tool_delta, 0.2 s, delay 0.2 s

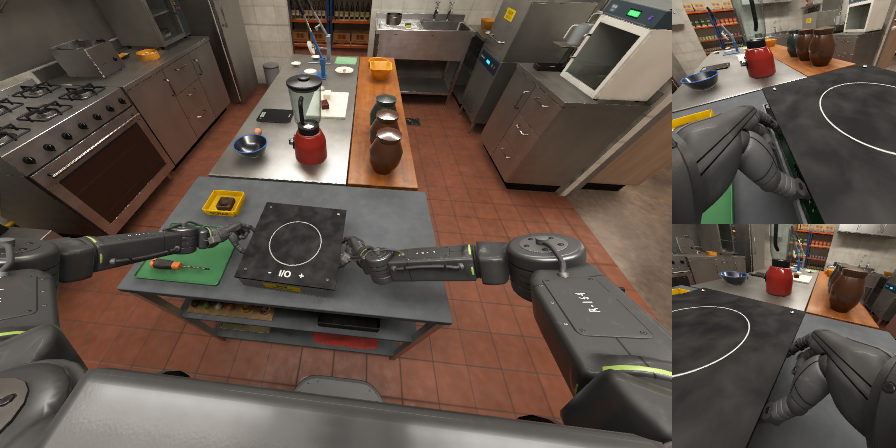R 17 625 373, -55 83 11, 14 -4 99, 53, tips 14 -7 103, 14 81 105, 5 36 62, -8 34 56, -17 33 50. L -282 626 420, 56 82 -6, -15 3 -99, 53, tips 15 7 103, 14 -80 106, 5 -36 62, -8 -34 56, -18 -33 50. Base. Head 6 51. Camera 723, 0 79 62, 100 0 0

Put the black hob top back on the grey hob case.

R518505527500500498498t502500500i506496501m500500499r500500500l500500500 L479494502498500503498t501500500i507504502m500500501r501500500l500500500 B500500500
